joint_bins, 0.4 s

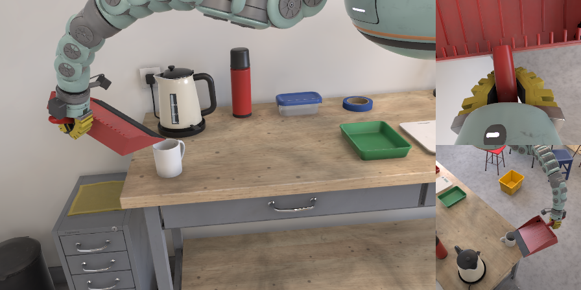R joints -24 36 26 -11 -33 -14 -67, 753 -134 243, 29 -28 -92, -81 44 -39, 0. Torso joints 842. Camera 436 721 593, -2 -90 -44, -100 5 -7

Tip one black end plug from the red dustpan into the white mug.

125 131 148 136 180 121 62 0 130
